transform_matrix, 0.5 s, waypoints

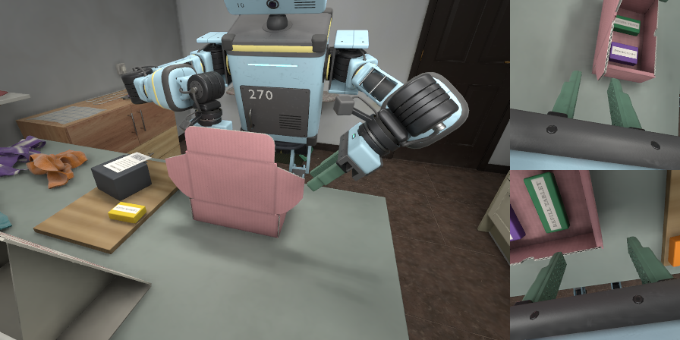R 477 -91 961, 1 0 -100, 0 -100 0, 76. L 620 202 1040, -3 -67 -74, -100 4 1, 34. Base. Camera 1070 211 1305, -83 -25 -49, -28 96 -1
right matrix: 1.000 0.002 0.006 0.477 0.002 -1.000 -0.001 -0.091 0.006 0.001 -1.000 0.961; gripper: 0.076
left matrix: -0.021 -0.999 -0.031 0.620 -0.744 0.036 -0.668 0.202 0.668 0.009 -0.744 1.040; gripper: 0.034
base: 0.000 0.000 0.000

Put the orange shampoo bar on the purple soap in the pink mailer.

right matrix: 1.000 0.011 -0.002 0.402 0.011 -1.000 -0.001 -0.245 -0.002 0.001 -1.000 0.935
left matrix: -0.021 -0.999 -0.031 0.620 -0.744 0.036 -0.667 0.202 0.668 0.009 -0.744 1.040
